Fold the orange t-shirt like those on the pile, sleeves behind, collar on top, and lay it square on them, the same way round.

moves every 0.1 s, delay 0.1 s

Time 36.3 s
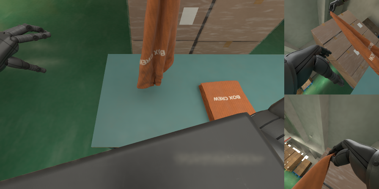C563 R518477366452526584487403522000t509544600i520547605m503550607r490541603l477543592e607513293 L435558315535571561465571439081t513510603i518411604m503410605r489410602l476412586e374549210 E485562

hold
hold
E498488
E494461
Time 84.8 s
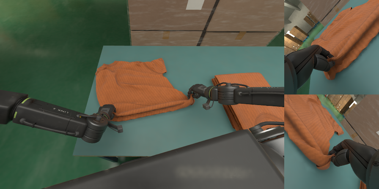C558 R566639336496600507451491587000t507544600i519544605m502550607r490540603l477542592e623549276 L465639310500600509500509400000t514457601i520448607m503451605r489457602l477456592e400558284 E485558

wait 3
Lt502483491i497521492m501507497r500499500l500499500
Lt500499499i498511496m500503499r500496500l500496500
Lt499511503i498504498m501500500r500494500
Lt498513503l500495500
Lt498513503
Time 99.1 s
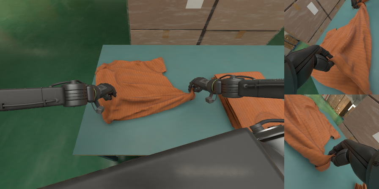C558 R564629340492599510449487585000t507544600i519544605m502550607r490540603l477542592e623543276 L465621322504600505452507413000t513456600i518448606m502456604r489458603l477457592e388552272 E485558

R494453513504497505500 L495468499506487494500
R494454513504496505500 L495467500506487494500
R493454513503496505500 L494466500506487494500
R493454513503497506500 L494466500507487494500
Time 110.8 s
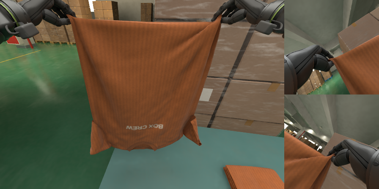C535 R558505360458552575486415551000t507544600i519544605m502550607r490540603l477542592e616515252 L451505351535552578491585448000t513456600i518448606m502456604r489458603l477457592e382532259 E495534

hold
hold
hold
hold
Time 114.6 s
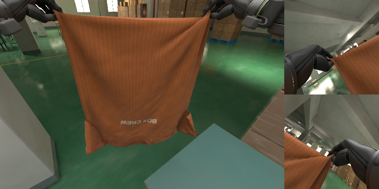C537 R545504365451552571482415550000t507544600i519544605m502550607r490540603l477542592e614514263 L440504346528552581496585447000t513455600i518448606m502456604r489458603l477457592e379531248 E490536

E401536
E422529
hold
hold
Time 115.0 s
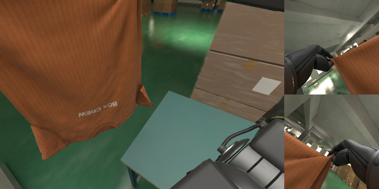C545 R491501374429552547465415539000t507544600i519544605m502550607r490540603l477542592e593511304 L401501317495552585516585449000t513455600i518448606m502456604r489458603l477457592e381529203 E468544

hold
hold
hold
hold
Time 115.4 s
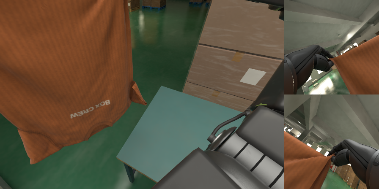C546 R485501373427552544463415538000t507544600i519544605m502550607r490540603l477542592e589511309 L397501312491552585518585450000t513455600i518448606m502456604r489458603l477457592e382528198 E465545

hold
hold
hold
hold
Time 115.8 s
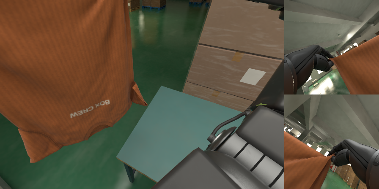C546 R485501373427552544463415538000t507544600i519544605m502550607r490540603l477542592e589511309 L397501312491552585518585450000t513455600i518448606m502456604r489458603l477457592e382528198 E465545

hold
hold
hold
hold
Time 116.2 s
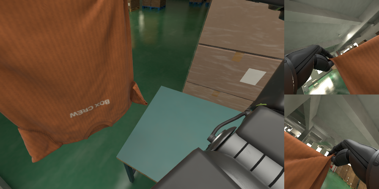C546 R485501373427552544463415538000t507544600i519544605m502550607r490540603l477542592e589511309 L397501312491552585518585450000t513455600i518448606m502456604r489458603l477457592e382528198 E465545

hold
hold
hold
hold
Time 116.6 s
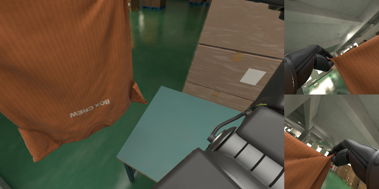C546 R485501373427552544463415538000t507544600i519544605m502550607r490540603l477542592e589511309 L397501312491552585518585450000t513455600i518448606m502456604r489458603l477457592e382528198 E465545

hold
hold
hold
hold
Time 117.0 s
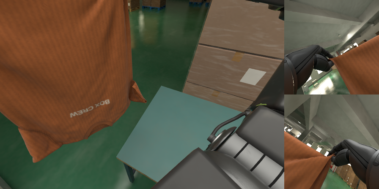C546 R485501373427552544463415538000t507544600i519544605m502550607r490540603l477542592e589511309 L397501312491552585518585450000t513455600i518448606m502456604r489458603l477457592e382528198 E465545

hold
hold
hold
hold
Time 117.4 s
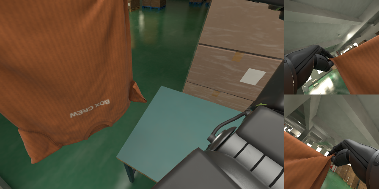C546 R485501373427552544463415538000t507544600i519544605m502550607r490540603l477542592e589511309 L397501312491552585518585450000t513455600i518448606m502456604r489458603l477457592e382528198 E465545

hold
hold
hold
hold
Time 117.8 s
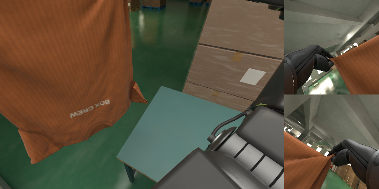C546 R485501373427552544463415538000t507544600i519544605m502550607r490540603l477542592e589511309 L397501312491552585518585450000t513455600i518448606m502456604r489458603l477457592e382528198 E465545

hold
hold
hold
hold
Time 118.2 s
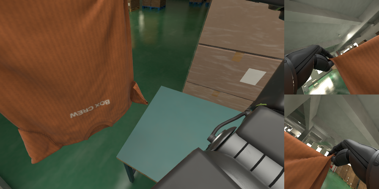C546 R485501373427552544463415538000t507544600i519544605m502550607r490540603l477542592e589511309 L397501312491552585518585450000t513455600i518448606m502456604r489458603l477457592e382528198 E465545

hold
hold
hold
hold
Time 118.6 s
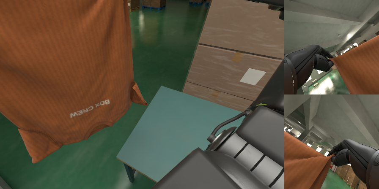C546 R485501373427552544463415538000t507544600i519544605m502550607r490540603l477542592e589511309 L397501312491552585518585450000t513455600i518448606m502456604r489458603l477457592e382528198 E465545

hold
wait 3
R502499498
R507500497502501502500 L505500498
R514501495505501504500 L510500497501500500500
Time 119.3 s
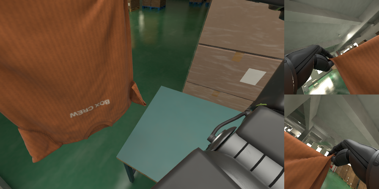C546 R485501373427552544463415537000t507544600i519544605m502550607r490540603l477542592e590511309 L397501312491552585518585450000t513455600i518448606m502456604r489458603l477457592e382528198 E465545

R524503493508502507500 L517501497
R531504493511503509500 L522503498502500501500
R534507493512503511500 L524505499502500501500
R532509494513504511500 L525507500503500501500
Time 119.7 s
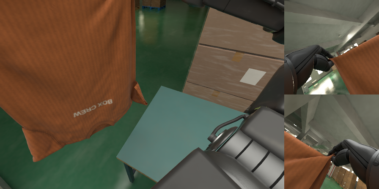C546 R492502372424541551471409530000t507544600i519544605m502550607r490540603l477542592e596524311 L403502312491550586517586451000t513455600i518448606m502456604r489458603l477457592e382528198 E465545

R528511496513504511500 L523508501
R524511497513504511500 L522509502502500501500
R520512499513504511500 L521510502502500501500
R517513500512503511500 L521511503
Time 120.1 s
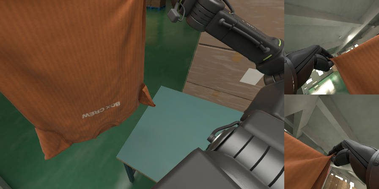C546 R501505371423522560485402516000t507544600i519545605m502550607r490540602l477542592e600547313 L410505313490548587516587454000t513455600i518448606m502456604r489458603l477457592e382529201 E465545

R513514502510503509500e494548502 L521512504502500500500
R507515504508503507500e489544505 L521513505e501498515
R503516511504503503500e489531505 L520514507500501500500e501499516
R501517518501502500500e491517505 L520517509e501499518
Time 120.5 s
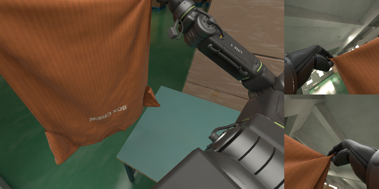C546 R506509373424506564496400505000t507544600i519544605m502550608r490540603l477542592e599564314 L418509315490546588516588456000t513455600i518448606m502456604r489458603l477457592e381530207 E465545

R501519527498502498500e490511507 L520520511498502499500
R501522534497503498500 L520522513498502499500
R501524539496503497500 L520524515498502499500
R500525543496503497500 L520525517498502499500
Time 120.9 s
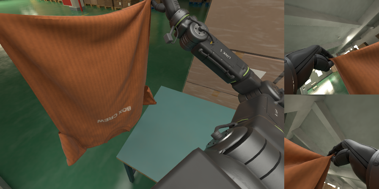C546 R506516383426509566495400507000t507544600i519544605m502550608r490540602l477542592e596570316 L425516320492548587516587453000t513455600i518448606m502456604r489458603l477457592e382530213 E465545

R500526545496503497500 L519527518498502499500
R499527544497503497500 L518527517498502499500
R498528541497503497500 L516528517498501499500e505508526
R498527538496503497500 L514528516498501499500
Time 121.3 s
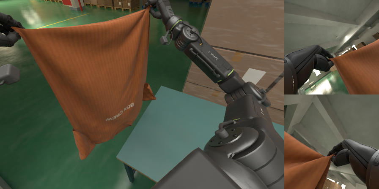C546 R506526399428514568491401512000t507544600i519544605m502550608r490540603l477542592e589575320 L431526326495551586516586451000t513455600i518448606m502456604r489458603l477457592e383533223 E465545

R497527535495503497500 L513528515
R497526533494503496500 L513528515499501500500
R496527531494503496500 L513528515499501500500
R496527531494503496500 L512528515498501500500
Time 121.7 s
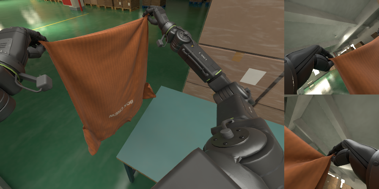C546 R504536412431521569488402518000t507544600i519544605m502550608r490540603l477542592e581578324 L436536332496552585516585449000t513455600i518448606m502456604r489458603l477457592e385537231 E465545

R495528531493503496500 L511529515e506517520
R494529530493503496500 L511530515499501499500e508515520
R494529529493503496500 L511531515499501499500
R493530529494503496500 L511531515
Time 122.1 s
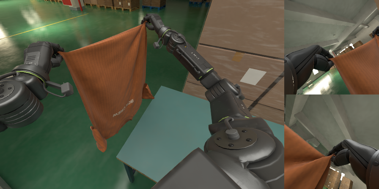C546 R502546424434530569484405526000t507544600i519544605m502550608r490540602l477542592e575577328 L440546339497554584515584447000t513455600i518448606m502456604r489458603l477457592e387542238 E465545

R492530528494502495500 L510532515499501500500
R491531528493502495500 L509533515499501500500
R490532527493503495500 L508533515499502499500e509520516
R490531526493503496500 L507532515
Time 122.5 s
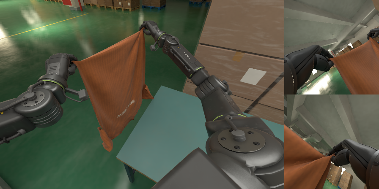C546 R500557435437539568479408534000t507544600i519544605m502550608r490540603l477542592e566577332 L444557345498555584515583446000t513455600i518448606m502456604r489458603l477457592e390549245 E465545

R491527521495503496500 L506528513
R493521515496502497500 L504522509499500500500
R496512508 L503512504
L501505500
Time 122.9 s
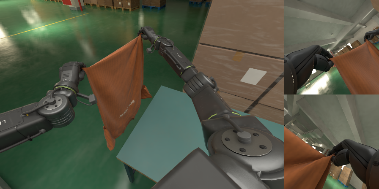C546 R497567443441545567477411540000t507544600i519544605m502550608r490540603l477542592e556575335 L446567350499556583515582445000t513455600i518448606m502456604r489458603l477457592e393555249 E465545

R500499498
hold
hold
hold
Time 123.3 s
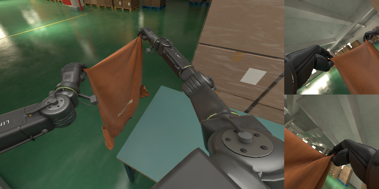C546 R497568443441546567477412540000t507544600i519544605m502550608r490540602l477542592e554575336 L446568350499556583515582445000t513455600i518448606m502456604r489458603l477457592e394556250 E465545

hold
R499498497 L499499498
R499498496 L499498497
R499498496
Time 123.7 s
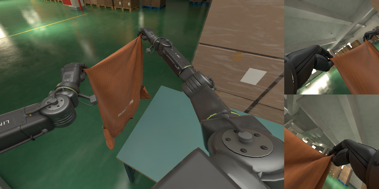C546 R497568443441546567477412540000t507544600i519544605m502550608r490540602l477542592e554575336 L446568350499556583515582445000t513455600i518448606m502456604r489458603l477457592e394556249 E465545

L499498497
hold
hold
hold
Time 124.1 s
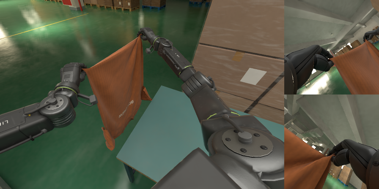C546 R496568443441546567477412540000t507544600i519544605m502550608r490540603l477542592e554575336 L446568350499556583515582445000t513455600i518448606m502456604r489458603l477457592e394556249 E465545

R500500497 L500501498
R500504497e493506500 L500505498e500505500
R500510497e493512500 L500511497e500511500
R500516498e494518501 L499517497e500517500
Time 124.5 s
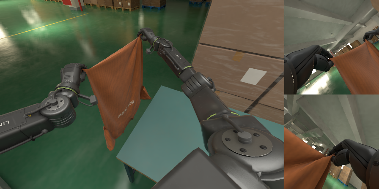C546 R496568443441546567477412540000t507544600i519544605m502550608r490540603l477542592e554575336 L446568350499556583515582445000t513455600i518448606m502456604r489458603l477457592e394556249 E465545

R500521498e496523501 L499523498e500523500
R500526498e496526501 L499527498e500528501
R500531497e495529500 L500531498e501532501
R500529497e495527500 L500529498e501530500
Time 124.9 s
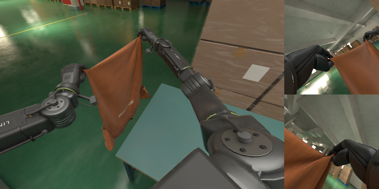C546 R496569443441546567477412540000t507544600i519544605m502550608r490540602l477542592e553575336 L446569350499556583515582445000t513455600i518448606m502456604r489458603l477457592e394555249 E465545

R500526497e495526500 L500527498e501528500
R500524497e496524501 L500525498e500525501
R500525497e496525501 L500525497e500526500
R500524498e496524501 L500524498e500525500
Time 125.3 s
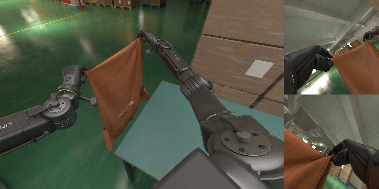C546 R496570443441546567477412540000t507544600i519544605m502550608r490540602l477542592e553576335 L446570350499556583515582445000t513455600i518448606m502456604r489458603l477457592e394556249 E465545

R500524498e496525501 L500524498e500526500
R500524498e496526501 L500525498e500527500
R500526497e496527501 L500526498e500528500
R500524497e497526501 L499525498e500527500
